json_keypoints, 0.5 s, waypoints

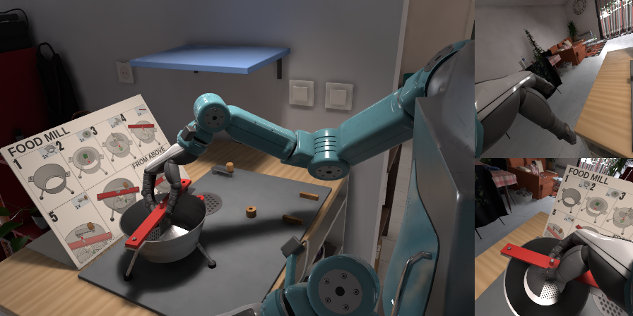R 570 -142 134, -7 48 -88, 98 -11 -14, 19, tips 15 29 125, 20 64 125, 4 61 125. L 372 155 115, 42 -11 -90, -74 -61 -27, 96, tips 15 12 123, 21 -106 124, 4 -106 125. Base. Camera 214 429 550, 28 -86 -43, -96 -28 -6
{"right": {"points": [578.2, -198.7, 239.7, 550.6, -139.6, 137.1, 588.7, -143.9, 131.7], "thumb": [14.6, 28.8, 124.6], "index": [20.4, 64.2, 125.3], "middle": [4.1, 60.8, 124.9]}, "left": {"points": [322.4, 168.4, 223.0, 329.2, 119.5, 99.2, 415.4, 190.8, 130.1], "thumb": [15.1, 11.9, 123.1], "index": [21.2, -105.6, 124.3], "middle": [4.1, -106.1, 125.3]}, "base": [0.0, 0.0, 0.000]}

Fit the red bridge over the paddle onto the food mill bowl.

{"right": {"points": [578.7, -200.6, 235.7, 558.0, -142.3, 132.2, 582.4, -145.0, 128.7], "thumb": [16.4, 43.6, 120.7], "index": [20.6, 54.2, 122.3], "middle": [4.3, 58.7, 124.0]}, "left": {"points": [322.9, 168.9, 224.0, 329.7, 120.0, 100.2, 415.9, 191.2, 131.1]}, "base": [0.1, 0.0, 0.000]}
